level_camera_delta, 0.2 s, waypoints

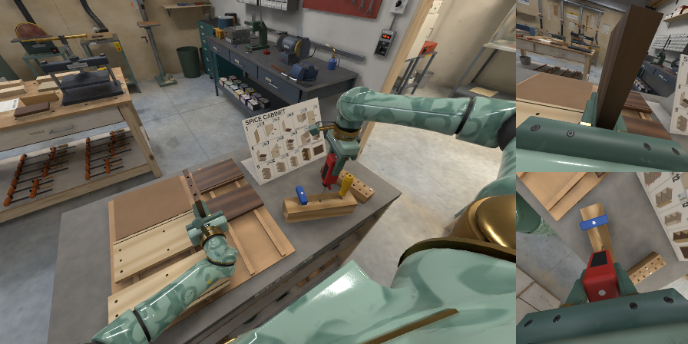R 240 435 459, 1 100 1, -11 -1 99, 42. L -193 541 379, -48 12 87, 88 0 48, 16. Base. Head -30 45. Camera 1553, 0 71 71, 100 0 0

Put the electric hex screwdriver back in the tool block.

R500499499500500500490 L500504500499499502484 B500500500 E501500
